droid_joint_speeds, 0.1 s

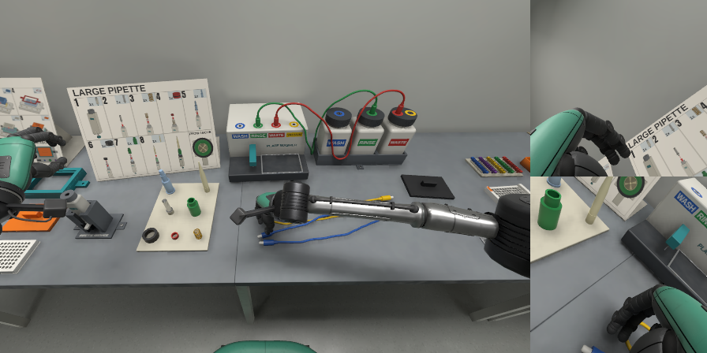R joints 63 35 -90 110 32 -65 69, 420 -1 42, -10 3 -99, 95 31 -9, 22, tips 16 28 124, 24 65 126, 6 65 125, -10 40 66, -22 39 60. L joints 18 108 -54 125 -49 -57 146, 473 452 255, 81 17 -57, -56 -11 -82, 23, tips 15 -28 124, 24 -65 125, 7 -66 125, -10 -41 66, -22 -40 59. Torso joints 310. Base. Head 0 43. Camera 109 0 566, 68 0 -73, 0 -100 0

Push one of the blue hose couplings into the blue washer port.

[-0.13, 0.15, 0.02, 0.17, -0.39, 0.12, 0.25, 0.77, 0.000, 0.000, 0.000, 0.000, 0.000, 0.000, 0.000, 0.000, 0.000, 0.000, 0.000, 0.000, 0.000, 0.000, 0.000, 0.00, 0.00, 0.00, 0.01, 0.00, 0.00, 0.00, 0.76, 0.000, 0.000, 0.000, 0.000, 0.000, 0.000, 0.000, 0.000, 0.000, 0.000, 0.000, 0.000, 0.000, 0.000, 0.000, 0.000, 0.000, 0.000, 0.00, 0.00, 0.00]
